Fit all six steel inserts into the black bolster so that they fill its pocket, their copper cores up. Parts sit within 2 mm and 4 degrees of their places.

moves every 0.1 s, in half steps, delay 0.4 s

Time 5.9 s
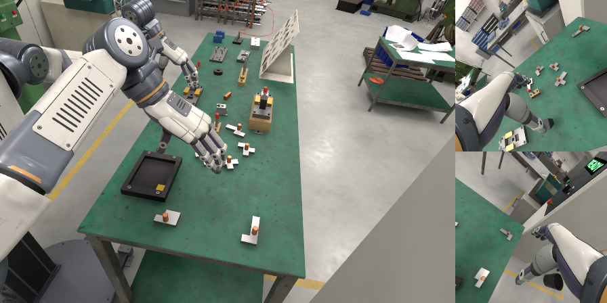C543 R488593344500600500599500483096t515488623i521606624m504606625r487607622l472604602e437568273 L466613449500600500401500517096t515512623i521394624m504394625r487393622l472396602e392622484

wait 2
L503502498
L507504492497502500500
L513506487496504501500e513504494
L518508481493504501500e517508492
L523510474493504501500e519508492
L526512469490506500500e521508491
L530514463490508500500e524508488
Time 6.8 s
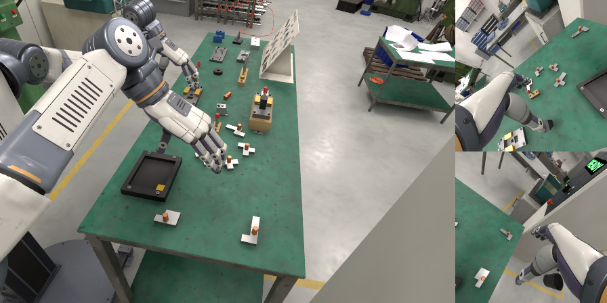C543 R488593344500600500599500483096t515488623i521606624m504606625r487607622l472604602e437568273 L467614447500600498402500518096t515512623i521394624m504394625r487393622l472396602e393622484

L535514457488508502500e530508486
L537514450487508500500e534508485
L539516443487510500500e537508483
L541516436487512500500
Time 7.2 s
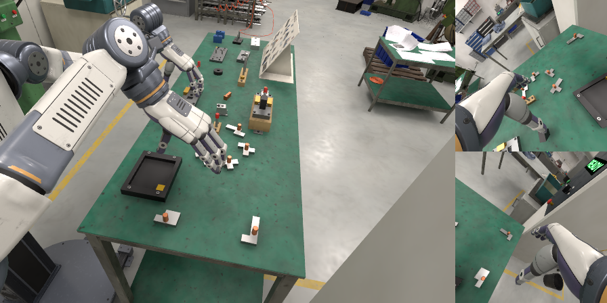C543 R488593344500600500599500483096t515488623i521606624m504606625r487607622l472604602e437568273 L472616442499600493402501522096t515512623i521394624m504394625r487393622l472396602e396623482

L542514431488512502500
L541514426488512502500e547498478
L540514422490514500500e547496478
L541514416492514499500e550494476
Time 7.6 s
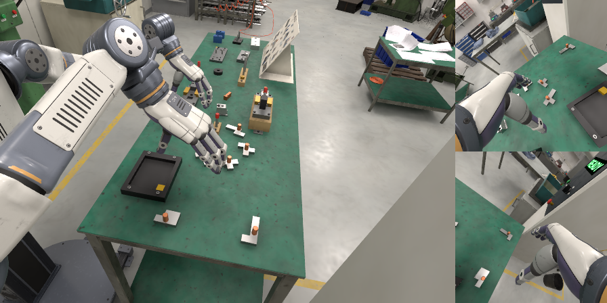C543 R488593344500600500599500483096t515488623i521606624m504606625r487607622l472604602e437568273 L480619429497599483404502530096t515512623i521394624m504394625r487393622l472396602e405625478

L539514415493514501500e552488476
L537512414494512499500e552480476
L535512416496512501500e551476477
L532512418497512500500e550472476
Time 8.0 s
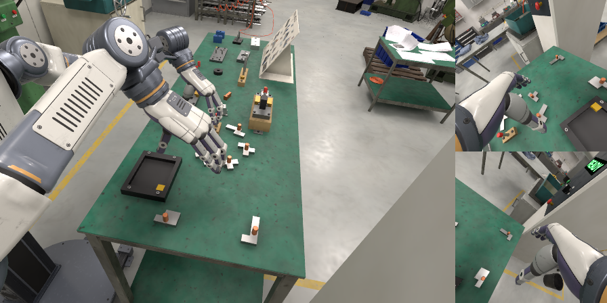C543 R488593344500600500599500483096t515488623i521606624m504606625r487607622l472604602e437568273 L489622412494597477408503539096t515512623i521394624m504394625r487393622l472396602e416624473

L529514421502512499500e548472474
L525514426503510498500e545466477
L524514434503508498500e542460479
L525514442506508498500e539458479
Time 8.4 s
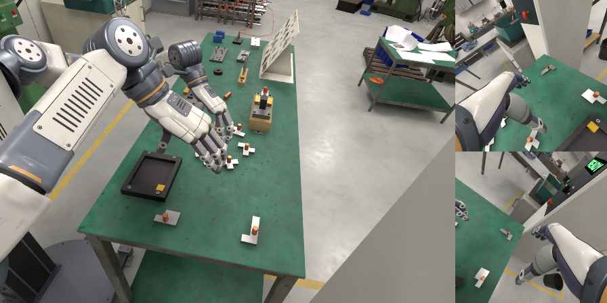C543 R488593344500600500599500483096t515488623i521606624m504606625r487607622l472604602e437568273 L496625394491597476412503547096t515512623i521394624m504394625r487393622l472396602e427619468

L524516450507506497500e538456477
L523516458509506495500e532454482
L524514466509504495500e527454486
L523512474511502494500e524454486
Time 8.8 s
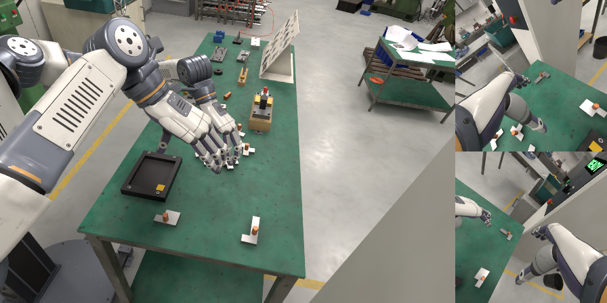C543 R488593344500600500599500483096t515488623i521606624m504606625r487607622l472604602e437568273 L501628382490597479415502552096t515512623i521394624m504394625r487393622l472396602e435613464

L523512481511500494500e522458485
L524510488511500494500e519462485
L523508494508500494500e514464489
L520506499508500494500e511464491
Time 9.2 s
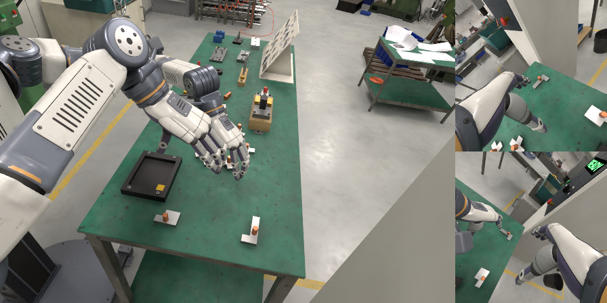C543 R488593344500600500599500483096t515488623i521606624m504606625r487607622l472604602e437568273 L507631373492599488417501556096t515512623i521394624m504394625r487393622l472396602e443601459

L518506501509500495500e508468494
L517504502509500495500e508474491
L514504504506500495500e505474496
L511502504505498496500e503478498
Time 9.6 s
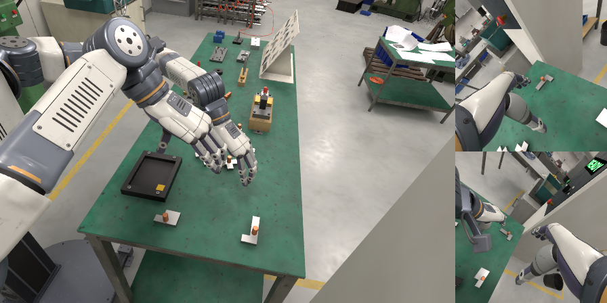C543 R488593344500600500599500483096t515488623i521606624m504606625r487607622l472604602e437568273 L512633372496600494417500556096t515512623i521394624m504394625r487393622l472396602e446593456

L508500504
L504498502502500499500
hold
hold
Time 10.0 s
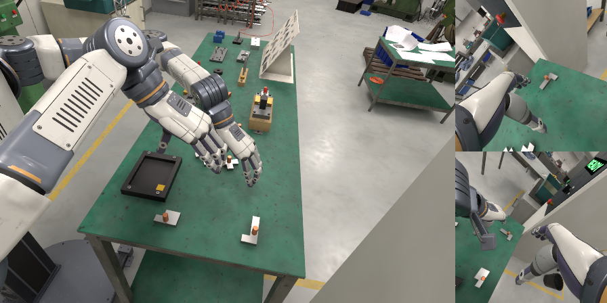C543 R488593344500600500599500483096t515488623i521606624m504606625r487607622l472604602e437568273 L515634373500600499417500556096t515512623i521394624m504394625r487393622l472396602e448588455

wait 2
Li501500500r500513502l500503502
Li502500500m501500500r501546492l502524507
Lm502500500r502562468l506556494
Li502500500m502500500r502551450l507562465
Lr501522456l504540454
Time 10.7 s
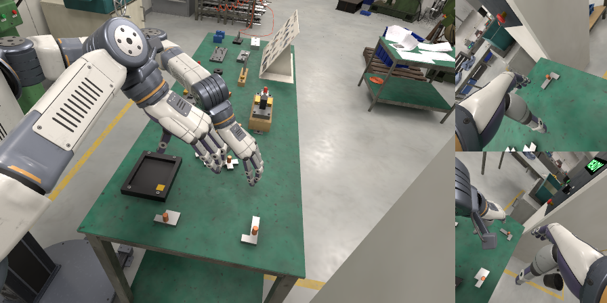C543 R488593344500600500599500483096t515488623i521606624m504606625r487607622l472604602e437568273 L515634373500600500417500556096t515512623i521394624m504394625r487393622l472396602e448588455

Lr501505477l502511463
Ll501500487
Lt500498501i500503501m500502500r501500495l501499494
R490500488 L507506489t500488501i500515501m500512500
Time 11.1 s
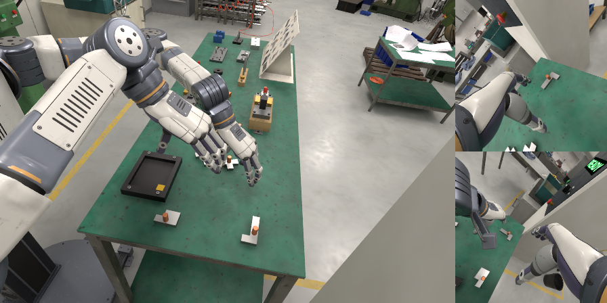C543 R488593344500600500599500483096t515488623i521606624m504606625r487607622l472604602e437568273 L515634373500600500417500556096t515512623i523395624m506394625r489459584l478459586e448588455

R473500470 L518512475
R453500445e473486437 L531522452t500486501i500511500m500512500
R438500426e458480416 L540530435t500488500i500510500m500512500
R430500415 L545538425t500487500i500511500m500512500
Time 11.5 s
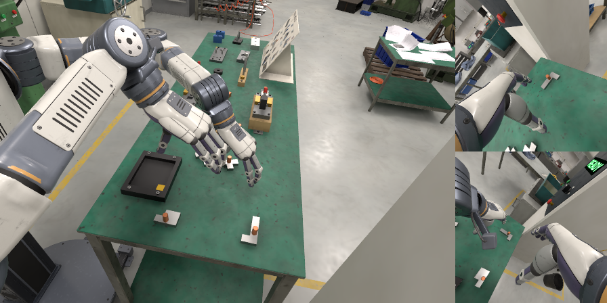C543 R488593344500600500599500483096t515488623i521606624m504606625r487607622l472604602e437568273 L515634373500600500417500556096t515512623i524395624m506394625r490460570l479462562e448588455

R426500411e443500407 L550544424t500488500i500511500m500512500
R424500412e429486405 L547554431t500489500i500511500m500512500
R424500412e423488410 L539562443t500490500i500512500m500512500
R423498413 L524560463t500491500i500511500m500512500
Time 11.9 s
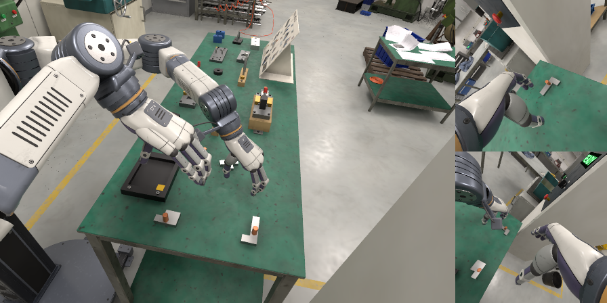C543 R478593332501600500599499483096t515488623i521606624m504606625r487607622l472604602e429566256 L522639362500600500417500556067t515494625i524414626m506411625r490460567l479461559e455591441

R427498415 L511554481t500491500i500506500m500505500
R438498429 L503536495t500497500i500503500m500505500
R452500446 Lt500496500
R472500468 Lt500497499i500503499m500503499r500500499
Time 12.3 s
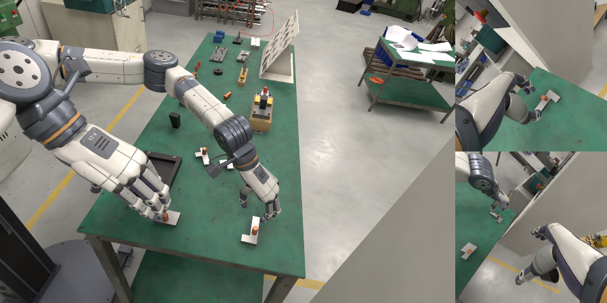C543 R462593314501600500599499483096t515488623i521606624m504606625r487607622l472604602e413565237 L531651349499600500417499556039t515481625i524428626m506426625r490460567l479461559e459597426

Lt500499500i500501500m500501500
Lt500499500
Li500499500
R500500500 Lt500498500i500503500m500502500
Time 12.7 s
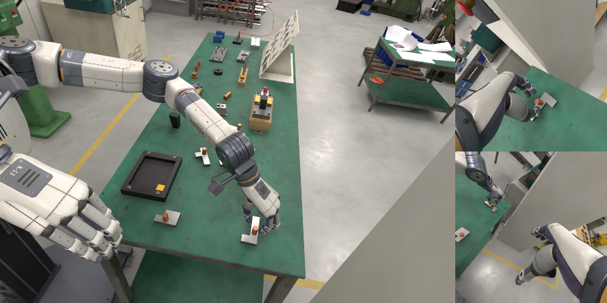C543 R450593300501600500599499483096t515488623i521606624m504606625r487607622l472604602e401568227 L532657347500600500417500556027t515475625i524433626m506433625r490460567l479461559e459599424

L500508500t500495500i500506500m500505500
L500518500t500495500i500505500
L502526499t500495500i500506500m500505500
L502528499t500495500i500506500m500505500
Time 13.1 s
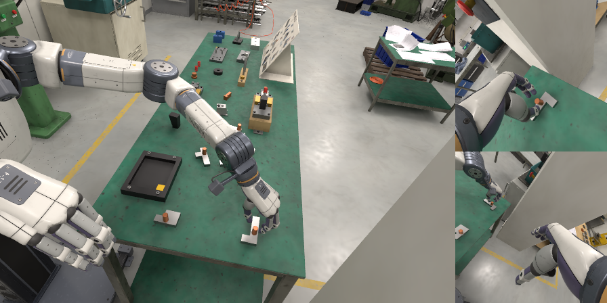C543 R450593300500600500599500483096t515488623i521606624m504606625r487607622l472604602e401568227 L532657348500600500417500556025t515473624i524434625m506433625r490460566l479461559e459599424

L500524500t500496500i500506500m500505500
L500518500t500496500i500506500m500505500e500502497
Lt500501500i499501499m500505500
Lt500494498i499505498m500502498
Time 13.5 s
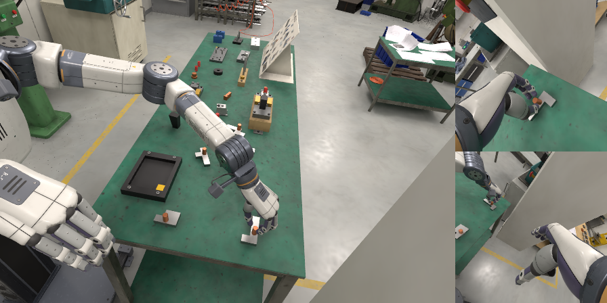C543 R449593299500600500599500483096t515488623i521606624m504606625r487607622l472604602e401568227 L532660347500600500417500556014t515468624i524440626m506439625r490460566l479461559e459601423

Lt501485495i498508497m500505497r500500497l500499498
Lt502482494i498509497l501500497
Lm500505497
Lr500500497l501500498
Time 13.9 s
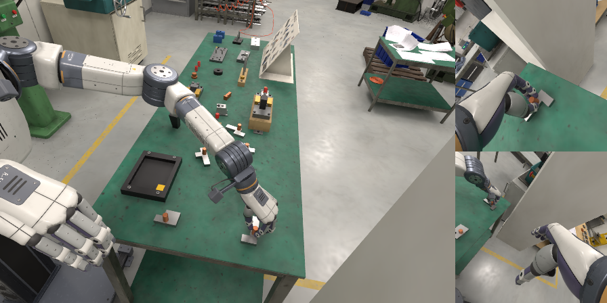C543 R449593299500600500599500483096t515488623i521606624m504606625r487607622l472604602e401568227 L532663347500600500417500556009t515467625i524443626m506443626r490460566l479461559e459602423

Ll502502500
Li498509497m500506498
hold
Ll501501502
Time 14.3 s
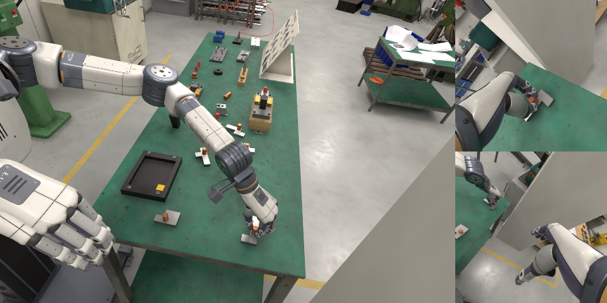C543 R449593299500600500599500483096t515488623i521606624m504606625r487607622l472604602e401568227 L532663347500600500417500556007t515465624i524444626m506443625r491460562l479461556e459602423

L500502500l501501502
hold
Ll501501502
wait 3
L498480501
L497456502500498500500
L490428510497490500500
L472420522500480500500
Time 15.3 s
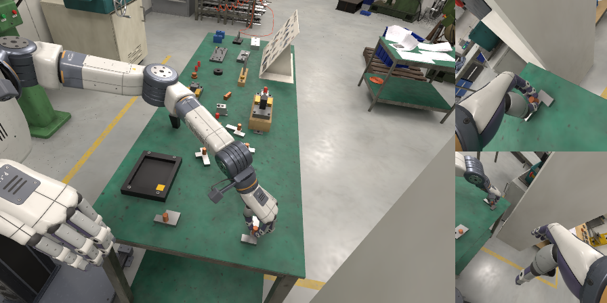C543 R449593299500600500599500483096t515488623i521606624m504606625r487607622l472604602e401568227 L532663347500600500417500556007t515465624i524444626m506443625r491460561l481464559e459602423

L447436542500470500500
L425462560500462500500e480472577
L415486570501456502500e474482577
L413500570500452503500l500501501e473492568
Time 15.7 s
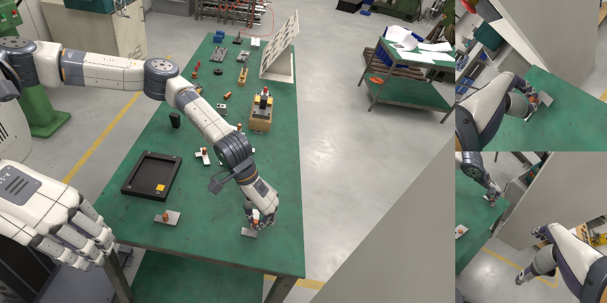C543 R450593299500600500599500483096t515488623i521606624m504606625r487607622l472604602e401568227 L531654349500600499414500552007t515465624i524444626m506443625r491460561l481464559e459598426

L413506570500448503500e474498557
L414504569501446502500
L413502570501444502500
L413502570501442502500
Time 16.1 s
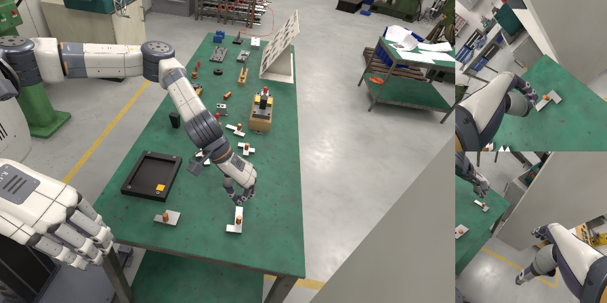C543 R449593300500600500599500483096t515488623i521606624m504606625r487607622l472604602e401568227 L513647363501600499402501521000t516456621i523448625m506448623r491460561l481465559e453592445

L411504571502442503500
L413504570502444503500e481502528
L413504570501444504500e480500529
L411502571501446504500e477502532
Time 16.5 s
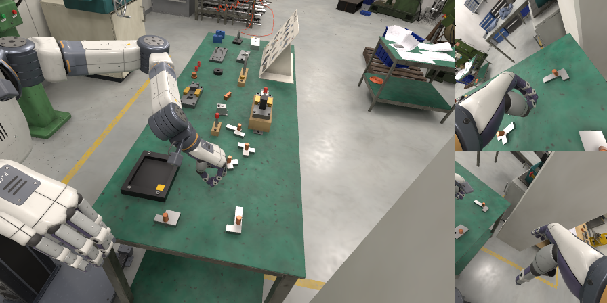C543 R449593299500600500599500483096t515488623i521606624m504606625r487607622l472604602e401568227 L495647378501600499402501481000t516456621i523448625m506448623r491460561l480466560e448593454

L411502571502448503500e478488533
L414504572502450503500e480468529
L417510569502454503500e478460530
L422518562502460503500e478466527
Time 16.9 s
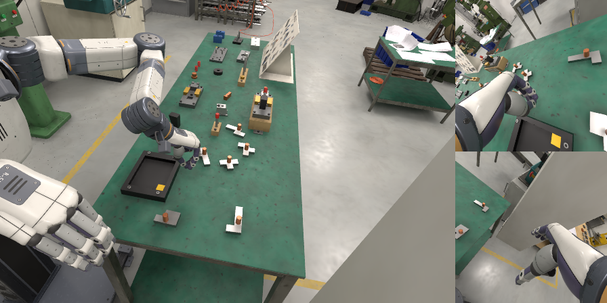C543 R449593299500600500599500483096t515488623i521606624m504606625r487607622l472604602e401568227 L477647392501600499417500444000t516456621i523448625m506448623r491460561l480466560e443594461

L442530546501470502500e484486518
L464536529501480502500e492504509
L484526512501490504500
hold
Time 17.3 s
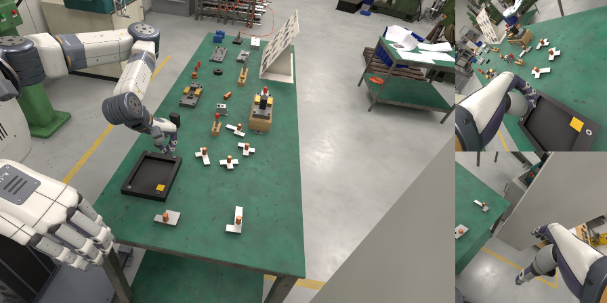C543 R449593299500600500599500483096t515488623i521606624m504606625r487607622l472604602e401568227 L460648406501600499439500421000t516456621i523448625m506448623r491460561l480466560e438587468

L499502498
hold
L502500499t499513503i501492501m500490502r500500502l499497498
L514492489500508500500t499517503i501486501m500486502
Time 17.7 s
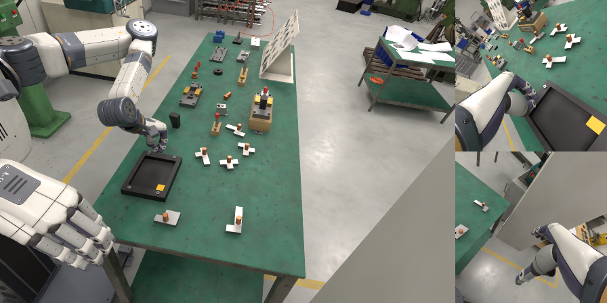C543 R449593299500600500599500483096t515488623i521606624m504606625r487607622l472604602e401568227 L455653410500600499447499415000t516456621i523448625m506448623r491460561l480466560e437588469

L531486475500516500500i501486501l499497498
L553486458500528500500i500491500r499500502l500499500
L567492443500538500500l500499501
L578496435500546500500m500499500r500500502e529484466
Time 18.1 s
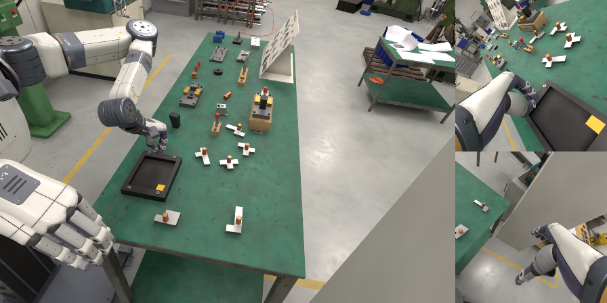C543 R449593299500600500599500483096t515488623i521606624m504606625r487607622l472604602e401568227 L456653409500600500445499416008t515464623i524442625m506440625r491460563l479463558e437588468

L583498431499552498500r500500502l500499501e527484466
L585498430499558498500e522484470
L585500430499560498500
L583500431499562498500
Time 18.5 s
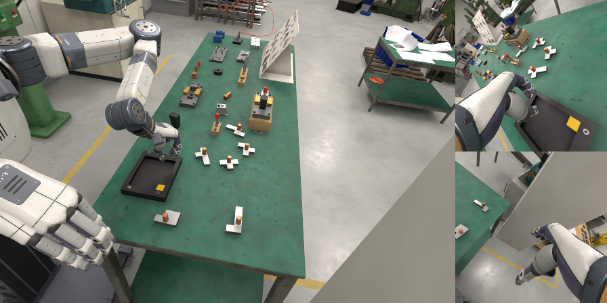C543 R449593299500600500599500483096t515488623i521606624m504606625r487607622l472604602e401568227 L469651398499600500426499433024t515473624i524433625m506434625r490460564l479462559e443585462

L585500430499562498500
L585500430499562498500e517494473
L585500430499562498500e519492467
L583500431499558498500e521500463
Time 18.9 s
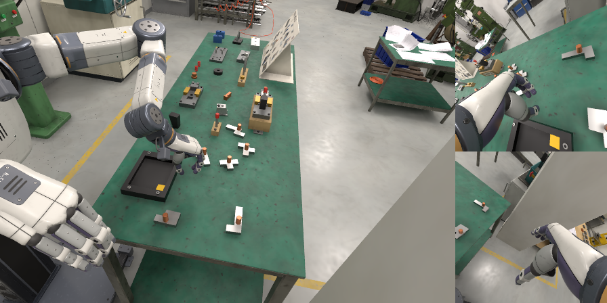C543 R449593299500600500599500483096t515488623i521606624m504606625r487607622l472604602e401568227 L485651385499600500407499464025t515473624i524433625m506433625r490460566l479461559e446583457

L585502430499556498500e524502453
L582508432497550500500e526508446
L575514437496544498500e523514443
L555524456498532497500
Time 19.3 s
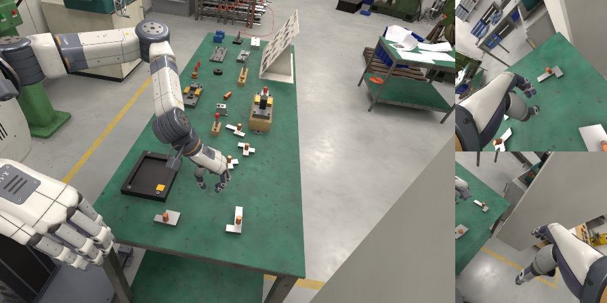C543 R449593299500600500599500483096t515488623i521606624m504606625r487607622l472604602e401568227 L504651369499600501401499513025t515473624i524433625m506433625r490460566l479461559e452582448

L531534475499520498500
L512524490
L503510498499502498500
hold
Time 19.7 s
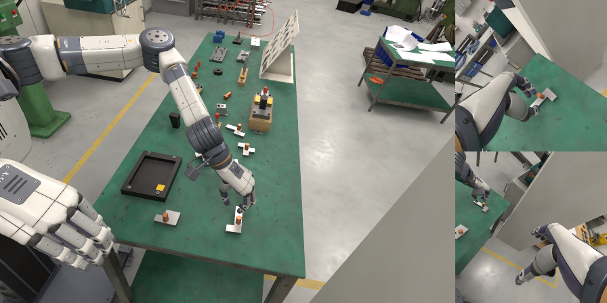C543 R449593299500600500599500483096t515488623i521606624m504606625r487607622l472604602e401568227 L519654356500600501410499543025t515473624i524433625m506433625r490460566l479461559e457584437

hold
L501512502t500494500i500505500m500505500
L503524500
L503528500i500505500m500505500
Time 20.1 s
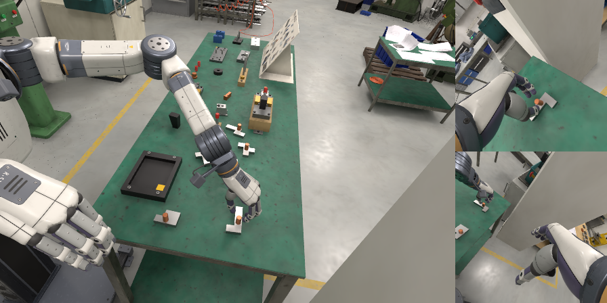C543 R449593299500600500599500483096t515488623i521606624m504606625r487607622l472604602e401568227 L521657355500600500411500546025t515473624i524433625m506433625r490460566l479461559e457586435

L500526500t500495500i500505500m500505500
L498522501t500496500i500505500m500505500
L500514500t500495500i500505500m500505500
Lt500500499i500501500m500506500
